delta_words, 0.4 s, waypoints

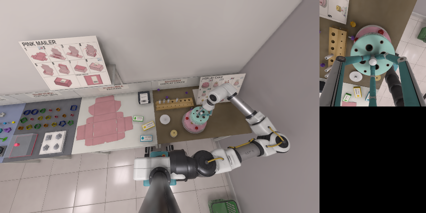R 327 882 343, -1 100 -1, -14 -1 -99, 12, tips 0 -12 198, 10 7 199, -12 7 199. Base. Camera 1113, -1 91 42, 100 1 0

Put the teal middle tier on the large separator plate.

R left 1 down 11 near 1 close 12t500513495i482489492m518489492 B500500500
